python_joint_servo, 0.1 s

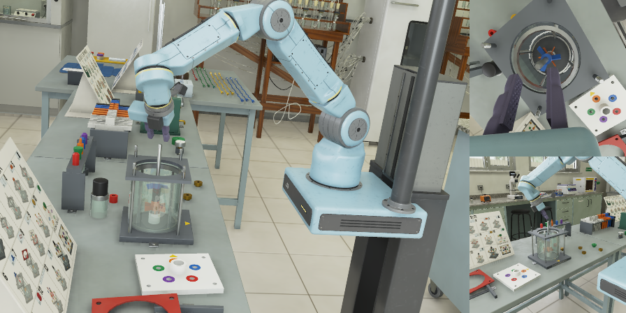R joints -20 43 2 80 -51 96 -65, 576 126 1040, -21 -45 -87, -91 41 0, 31. Torso joints 565. Base. Camera 664 1474 1421, -19 -94 -29, -98 16 12
arm.servo_j([-0.349, 0.742, 0.030, 1.401, -0.885, 1.682, -1.139])
arm.gripper.move(0.031)
torso.move(0.565)
base.move(0.000, 0.000, 0.000)

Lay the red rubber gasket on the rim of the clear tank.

arm.servo_j([-0.397, 0.774, 0.080, 1.386, -0.926, 1.593, -1.224])
